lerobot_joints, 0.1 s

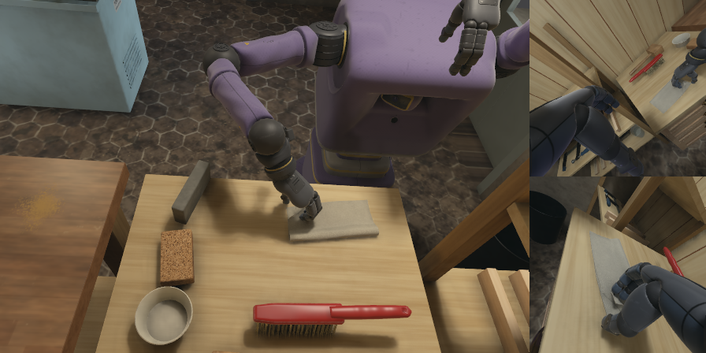R joints 112 65 -91 94 109 -64 -27, 575 -332 20, -2 -4 -100, 60 80 -4, 38, tips 17 14 106, 26 67 106, 7 67 106. L joints 158 -2 -79 74 104 -104 79, 407 -72 333, 0 0 -100, -100 0 0, 83, tips 17 11 104, 26 -92 107, 7 -92 107. Torso joints 196. Camera 1003 -446 694, -60 5 -80, -2 100 7
{"right_j1.pos": 112.0, "right_j2.pos": 65.2, "right_j3.pos": -91.4, "right_j4.pos": 94.1, "right_j5.pos": 108.5, "right_j6.pos": -64.5, "right_j7.pos": -26.7, "right_grip.pos": 46, "right_thumb_x.pos": 16.7, "right_thumb_y.pos": 13.8, "right_thumb_z.pos": 105.7, "right_index_x.pos": 26.3, "right_index_y.pos": 67.0, "right_index_z.pos": 106.5, "right_middle_x.pos": 7.2, "right_middle_y.pos": 67.0, "right_middle_z.pos": 106.5, "left_j1.pos": 157.6, "left_j2.pos": -2.3, "left_j3.pos": -79.3, "left_j4.pos": 73.8, "left_j5.pos": 103.9, "left_j6.pos": -104.0, "left_j7.pos": 79.4, "left_grip.pos": 100, "left_thumb_x.pos": 16.8, "left_thumb_y.pos": 10.8, "left_thumb_z.pos": 104.2, "left_index_x.pos": 26.3, "left_index_y.pos": -91.8, "left_index_z.pos": 106.6, "left_middle_x.pos": 7.2, "left_middle_y.pos": -91.8, "left_middle_z.pos": 106.6, "t1.pos": 196.5}

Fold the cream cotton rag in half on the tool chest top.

{"right_j1.pos": 111.9, "right_j2.pos": 66.7, "right_j3.pos": -91.1, "right_j4.pos": 94.9, "right_j5.pos": 108.8, "right_j6.pos": -65.0, "right_j7.pos": -27.4, "right_grip.pos": 46, "right_thumb_x.pos": 16.8, "right_thumb_y.pos": 14.2, "right_thumb_z.pos": 105.8, "right_index_x.pos": 26.3, "right_index_y.pos": 66.3, "right_index_z.pos": 106.4, "right_middle_x.pos": 7.2, "right_middle_y.pos": 66.3, "right_middle_z.pos": 106.4, "left_j1.pos": 157.5, "left_j2.pos": -2.3, "left_j3.pos": -79.3, "left_j4.pos": 73.8, "left_j5.pos": 103.9, "left_j6.pos": -104.0, "left_j7.pos": 79.4, "left_grip.pos": 100, "left_thumb_x.pos": 16.8, "left_thumb_y.pos": 10.8, "left_thumb_z.pos": 104.2, "left_index_x.pos": 26.3, "left_index_y.pos": -91.8, "left_index_z.pos": 106.6, "left_middle_x.pos": 7.2, "left_middle_y.pos": -91.8, "left_middle_z.pos": 106.6, "t1.pos": 196.5}
